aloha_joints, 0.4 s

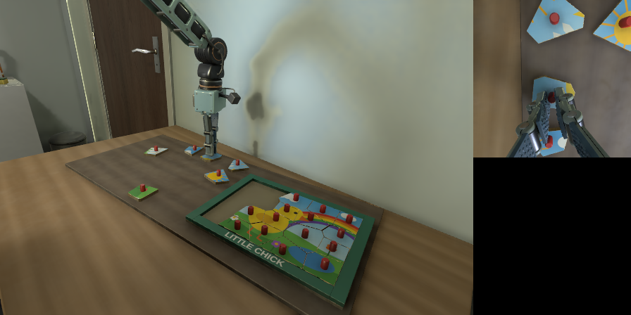R joints -27 70 -25 63 30 53 63, 648 152 764, 0 0 -100, -90 -43 0, 10. Torso joints 358. Base. Camera 168 -403 1061, 67 62 -41, 69 -72 4
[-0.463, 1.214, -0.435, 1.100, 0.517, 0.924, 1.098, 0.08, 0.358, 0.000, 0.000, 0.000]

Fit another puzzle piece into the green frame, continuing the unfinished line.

[-0.462, 1.155, -0.440, 1.138, 0.502, 0.944, 1.077, 0.00, 0.358, 0.000, 0.000, 0.000]
